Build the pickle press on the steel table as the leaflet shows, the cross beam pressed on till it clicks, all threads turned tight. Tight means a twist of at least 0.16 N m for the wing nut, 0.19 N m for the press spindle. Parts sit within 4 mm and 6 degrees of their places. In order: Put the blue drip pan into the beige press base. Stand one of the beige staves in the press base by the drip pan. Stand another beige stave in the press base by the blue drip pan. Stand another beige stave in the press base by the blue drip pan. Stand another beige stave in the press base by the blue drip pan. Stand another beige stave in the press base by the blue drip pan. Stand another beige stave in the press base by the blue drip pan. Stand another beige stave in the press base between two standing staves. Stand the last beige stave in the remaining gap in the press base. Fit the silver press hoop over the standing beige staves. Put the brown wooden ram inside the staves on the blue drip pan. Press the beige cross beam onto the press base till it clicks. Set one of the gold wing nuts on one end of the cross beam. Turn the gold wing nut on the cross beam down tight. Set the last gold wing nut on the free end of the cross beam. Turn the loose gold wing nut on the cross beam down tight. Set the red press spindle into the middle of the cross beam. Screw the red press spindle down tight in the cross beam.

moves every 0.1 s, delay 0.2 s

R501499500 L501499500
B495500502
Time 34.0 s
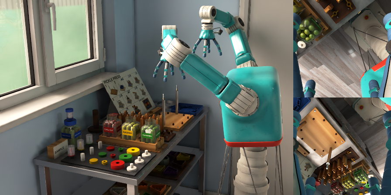C516 R577583759500600500471500404126t500427623i572500623m500572623r428500623e624552809 L524604708501600500530500595126t500573623i573500623m500427623r427500623e528563637

B482500506
B469500511
B465500513
B472500513
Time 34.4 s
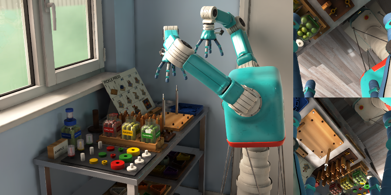C516 R583583756500600500472500404126t500427623i572500623m500572623r428500623e630552807 L531604705501600500529500596126t500573623i573500623m500427623r427500623e536563633

B485501510
B496500510
L497500501 B500500516
B500501527
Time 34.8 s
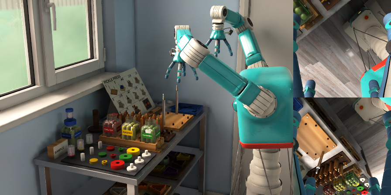C516 R589583753500600500474500403126t500427623i572500623m500572623r428500623e633552805 L537604700501600500527500596126t500573623i573500623m500427623r427500623e544563629

R503497498 B500502537
L501498499 B501503547
L498500499 B502504556
R499500499 B502505565
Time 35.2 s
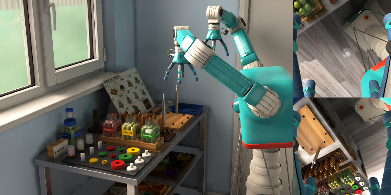C516 R582583748500600500485500401126t500427623i572500623m500572623r428500623e620552804 L536603690500600500517500599126t500573623i573500623m500427623r427500623e550563620

R501499499 B502507569
L501499500 B502510570
B502512573
B503514574
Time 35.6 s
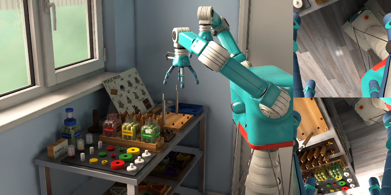C516 R568583736500600500506500400126t500427623i572500623m500572623r428500623e594552800 L536604670500600500496500600126t500573623i573500623m500427623r427500623e564563605

B504517572
B505519567
B505521559
B504523549
